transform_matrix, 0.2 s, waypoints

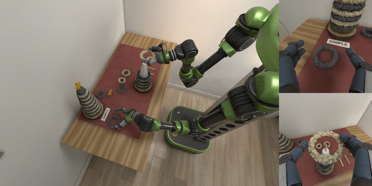R 574 9 1180, 85 -28 -43, -27 -96 10, 83, tips 0 -51 145, 12 44 147, -12 54 146. L 683 353 897, 85 28 -44, 26 -96 -10, 104, tips 0 61 146, 12 -60 147, -12 -60 147. Base. Camera 461 610 1771, 12 -49 -86, -96 -29 3
right matrix: 0.444 -0.269 0.855 0.574 -0.033 -0.958 -0.285 0.009 0.895 0.098 -0.434 1.180; gripper: 0.083; thumb: 0.000 -0.051 0.145; index: 0.012 0.044 0.147; middle: -0.012 0.054 0.146
left matrix: 0.452 0.258 0.854 0.683 0.028 -0.961 0.275 0.353 0.892 -0.101 -0.441 0.897; gripper: 0.104; thumb: 0.000 0.061 0.146; index: 0.012 -0.060 0.147; middle: -0.012 -0.060 0.147
base: 0.000 0.000 0.000

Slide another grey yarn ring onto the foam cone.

right matrix: 0.453 -0.268 0.850 0.586 -0.032 -0.958 -0.285 0.006 0.891 0.102 -0.442 1.151; gripper: 0.068; thumb: 0.000 -0.043 0.146; index: 0.012 0.043 0.147; middle: -0.012 0.039 0.146
left matrix: 0.452 0.258 0.854 0.690 0.028 -0.961 0.275 0.354 0.892 -0.101 -0.441 0.872; thumb: 0.000 0.062 0.146
